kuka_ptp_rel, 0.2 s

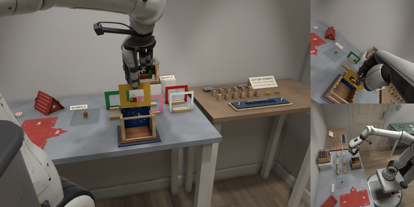R joints 39 -19 115 14 65 -74, 471 -181 203, 7 -2 -100, 99 9 6, 0, tips 22 56 176, 33 75 177, 8 73 178, -14 60 80, -31 59 72. Torso joints 325. Base. Camera -224 -147 450, 89 -14 -43, -16 -99 -2

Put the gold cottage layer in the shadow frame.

PTP_REL {A1 0.50, A2 0.19, A3 1.94, A4 2.67, A5 -1.51, A6 -3.26}
GRIP(0.5)
